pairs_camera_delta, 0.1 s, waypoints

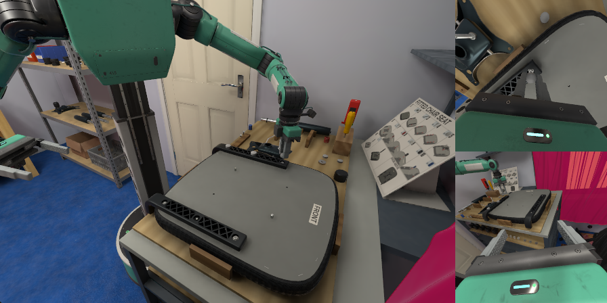R -483 27 544, 96 25 7, -8 52 -85, 110. L 210 6 759, 1 86 51, 17 50 -85, 20. Base. Camera 523, -1 -86 -51

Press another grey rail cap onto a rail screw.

R: position x=+0 y=+0 z=+0 rotation rx=+0.0 ry=-0.3 rz=-0.4 | L: position x=+0 y=+7 z=+4 rotation rx=-0.2 ry=-0.4 rz=-0.2 grip=-20 | base forward=+0 left=+0 turn_left=+0.0
